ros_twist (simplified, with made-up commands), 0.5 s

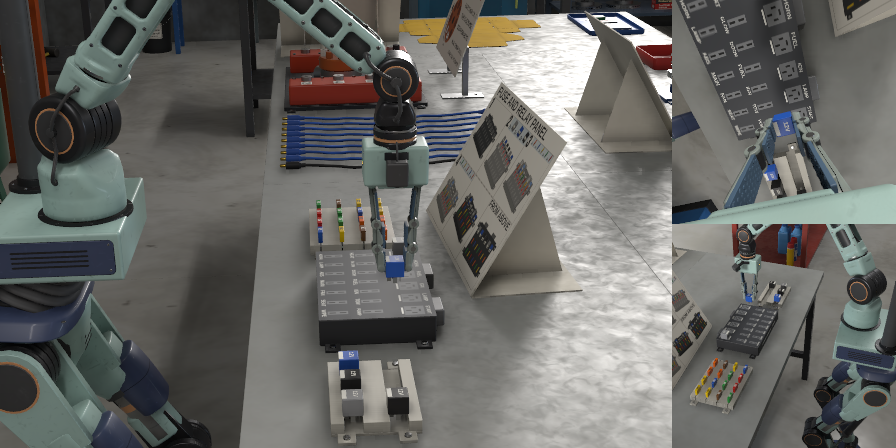R 515 -112 928, -1 0 -100, 100 -1 -1, 27. Base. Camera 387 -1618 1558, 2 93 -36, 100 -4 -3

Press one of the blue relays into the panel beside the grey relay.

twist: {linear: {x: 0.030, y: 0.225, z: -0.014}, angular: {x: 0.00, y: 0.00, z: 0.00}}
gripper: {position: 0.016}
cmd_vel: {linear: {x: 0.000, y: 0.000}, angular: {z: 0.000}}
